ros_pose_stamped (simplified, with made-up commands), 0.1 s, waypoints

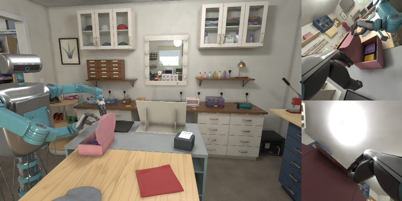R 526 38 210, 99 -1 -11, 11 -1 99, 0, tips 15 38 123, 20 52 125, 3 54 124. L 456 286 169, 16 -18 -97, -62 75 -24, 60, tips 15 -9 124, 21 -84 125, 4 -85 125. Base. Camera 1005 -979 585, -12 97 -22, 99 12 -1
right_pose: {position: {x: 0.5255, y: 0.0384, z: 0.2099}, orientation: {x: 0.531, y: 0.523, z: 0.472, w: 0.472}}
right_gripper: {position: 0.0000}
right_thumb: {thumb_x: 0.0146, thumb_y: 0.0385, thumb_z: 0.1232}
right_index: {index_x: 0.0198, index_y: 0.0518, index_z: 0.1252}
right_middle: {middle_x: 0.0032, middle_y: 0.0539, middle_z: 0.1245}
left_pose: {position: {x: 0.4562, y: 0.2864, z: 0.1688}, orientation: {x: -0.334, y: 0.935, z: -0.112, w: 0.043}}
left_gripper: {position: 0.0599}
left_thumb: {thumb_x: 0.0152, thumb_y: -0.0094, thumb_z: 0.1244}
left_index: {index_x: 0.0211, index_y: -0.0842, index_z: 0.1254}
left_middle: {middle_x: 0.0040, middle_y: -0.0845, middle_z: 0.1253}
base: {forward: 0.0000, left: 0.0000, turn_left: 0.000}

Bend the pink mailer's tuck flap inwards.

right_pose: {position: {x: 0.5492, y: 0.0368, z: 0.1802}, orientation: {x: 0.494, y: 0.492, z: 0.504, w: 0.510}}
right_thumb: {thumb_x: 0.0187, thumb_y: 0.0659, thumb_z: 0.1100}
right_index: {index_x: 0.0192, index_y: 0.0309, index_z: 0.1145}
right_middle: {middle_x: 0.0043, middle_y: 0.0443, middle_z: 0.1202}
left_pose: {position: {x: 0.4570, y: 0.2867, z: 0.1687}, orientation: {x: -0.334, y: 0.935, z: -0.112, w: 0.043}}
left_gripper: {position: 0.0604}
left_thumb: {thumb_x: 0.0153, thumb_y: -0.0091, thumb_z: 0.1244}
left_index: {index_x: 0.0211, index_y: -0.0844, index_z: 0.1254}
left_middle: {middle_x: 0.0040, middle_y: -0.0838, middle_z: 0.1252}
base: {forward: 0.0004, left: -0.0005, turn_left: 0.000}
